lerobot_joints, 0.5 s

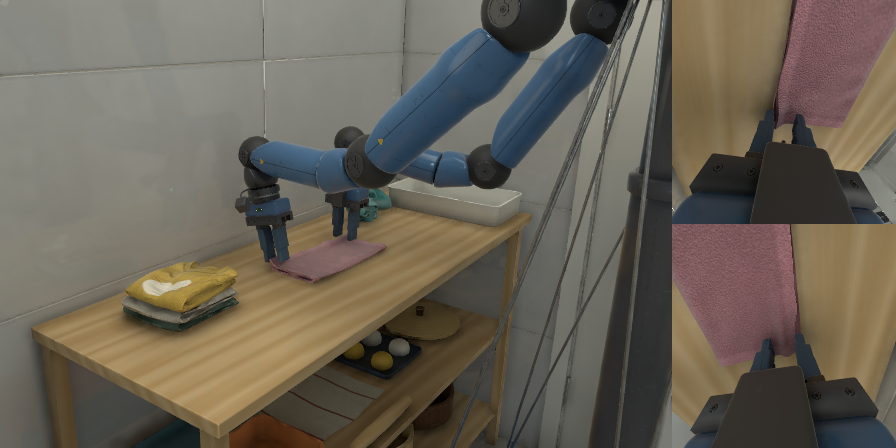R joints -14 24 77 -1 -99 -76, 576 -94 28, 4 0 -100, 100 0 4, 32. L joints -8 40 51 2 -104 -82, 599 135 32, -24 0 -97, -97 0 24, 28. Torso joints 658. Base. Camera -243 1119 526, 54 -78 -31, -82 -58 2
{"right_j1.pos": -14.0, "right_j2.pos": 24.5, "right_j3.pos": 76.6, "right_j4.pos": -0.5, "right_j5.pos": -99.0, "right_j6.pos": -75.9, "right_grip.pos": 34, "left_j1.pos": -8.0, "left_j2.pos": 39.5, "left_j3.pos": 50.6, "left_j4.pos": 1.9, "left_j5.pos": -103.7, "left_j6.pos": -82.0, "left_grip.pos": 30, "t1.pos": 658.0, "forward.pos": 0.0, "left.pos": 0.0, "turn_left.pos": 0.0}

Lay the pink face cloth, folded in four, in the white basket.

{"right_j1.pos": -13.8, "right_j2.pos": 25.5, "right_j3.pos": 76.7, "right_j4.pos": -0.5, "right_j5.pos": -100.1, "right_j6.pos": -76.1, "right_grip.pos": 43, "left_j1.pos": -8.0, "left_j2.pos": 39.2, "left_j3.pos": 53.3, "left_j4.pos": 1.7, "left_j5.pos": -104.7, "left_j6.pos": -81.9, "left_grip.pos": 36, "t1.pos": 658.0, "forward.pos": 0.0, "left.pos": 0.1, "turn_left.pos": 0.0}
